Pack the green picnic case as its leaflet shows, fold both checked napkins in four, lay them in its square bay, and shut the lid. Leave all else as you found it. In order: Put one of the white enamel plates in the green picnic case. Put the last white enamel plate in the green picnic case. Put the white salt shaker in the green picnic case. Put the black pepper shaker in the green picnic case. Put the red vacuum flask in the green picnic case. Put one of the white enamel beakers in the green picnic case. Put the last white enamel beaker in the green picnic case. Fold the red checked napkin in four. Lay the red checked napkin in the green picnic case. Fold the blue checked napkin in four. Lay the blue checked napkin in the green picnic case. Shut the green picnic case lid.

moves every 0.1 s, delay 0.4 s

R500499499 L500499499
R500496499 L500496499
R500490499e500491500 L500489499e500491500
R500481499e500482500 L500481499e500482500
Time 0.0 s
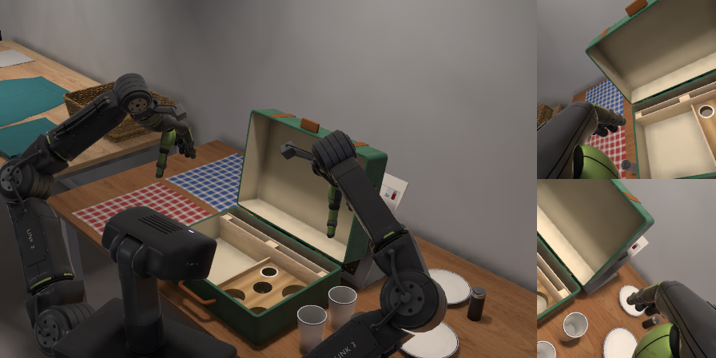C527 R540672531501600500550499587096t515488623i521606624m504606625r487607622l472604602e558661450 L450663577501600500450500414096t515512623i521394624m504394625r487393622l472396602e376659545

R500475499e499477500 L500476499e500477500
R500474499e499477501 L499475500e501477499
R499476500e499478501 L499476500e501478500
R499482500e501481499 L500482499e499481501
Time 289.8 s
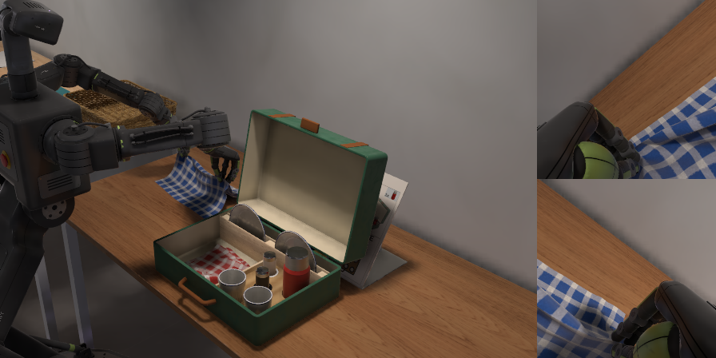C527 R469736701500600500578500563000t515535625i522548625m503550626r487547622l472549609e466659615 L433736743500600500423500437000t515459624i521451625m504451626r487453622l472451609e341663744

R512458509500498500500e497479502 L509458509
R512460509e497483501 L509459509500499500500
R510467507500499500500e497488503 L507467507
R507476504e497491503 L505477504500499500500
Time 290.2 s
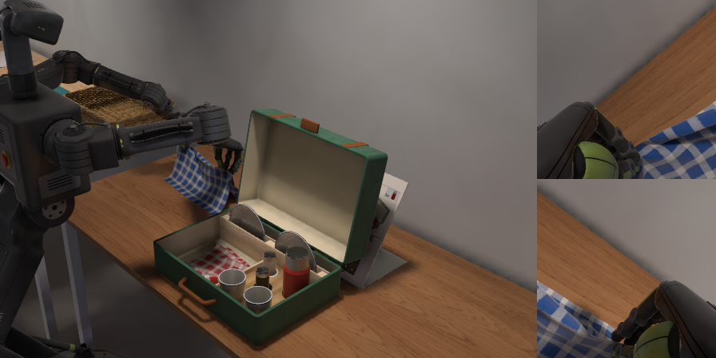C527 R472726703500600500577500564000t515535625i522548625m503550626r487547622l472549609e466656614 L435726746500600500423500436000t515458624i521451625m504451626r487453622l472451609e342660744

R503486502 L502487502
L500494500
R499499499
hold
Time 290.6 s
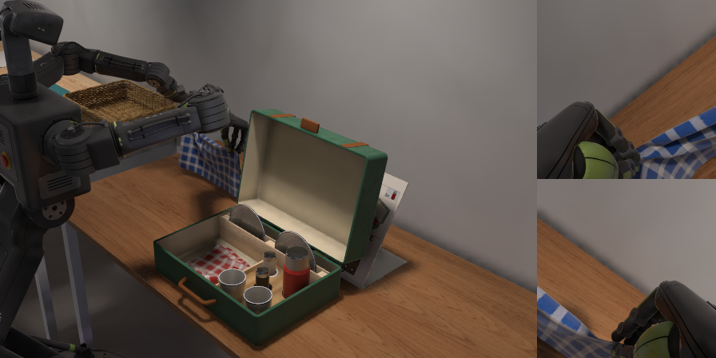C527 R477711707500600500576500565000t515535625i522548625m503550626r487547622l472549609e465648615 L439711749500600500424500435000t515458624i521451625m504451626r487453622l472451609e343653743

hold
hold
hold
R499500498
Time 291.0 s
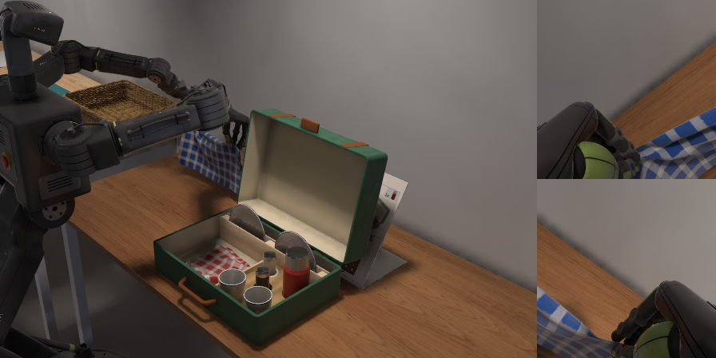C527 R477709707500600500576500565000t515535625i522548625m503550626r487547622l472549609e464646615 L439709750500600500424500434000t514458624i521451625m504451626r487453622l472451609e344652743

hold
hold
hold
hold
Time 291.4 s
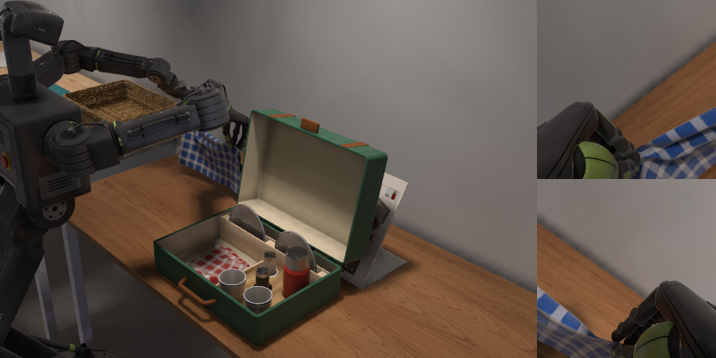C527 R477709707500600500576500565000t515535625i522548625m503550626r487547622l472549609e465646615 L439709750500600500425500434000t514458624i521451625m504451626r487453622l472451609e344652743

hold
hold
hold
hold
hold
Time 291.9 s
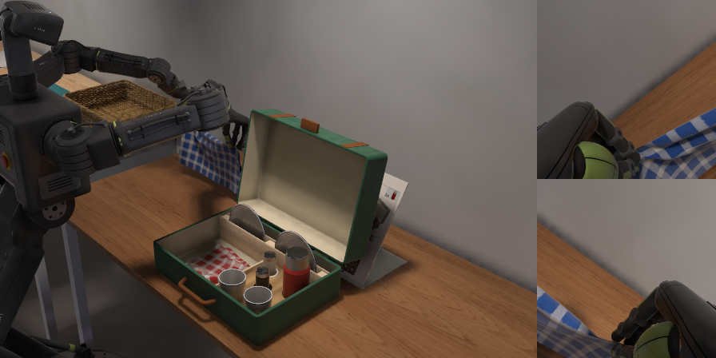C527 R477710707500600500576500565000t515535625i522548625m503550626r487547622l472549609e465646615 L439709750500600500425500434000t514458624i521451625m504451626r487453622l472451609e344652743

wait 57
R496504496501500498500 L497505496501500499500
R493511493503499496500 L493512493503500497500e495503502
R489521488505499494500 L488521488506499495500
R485529484506500493500 L484527484507499493500
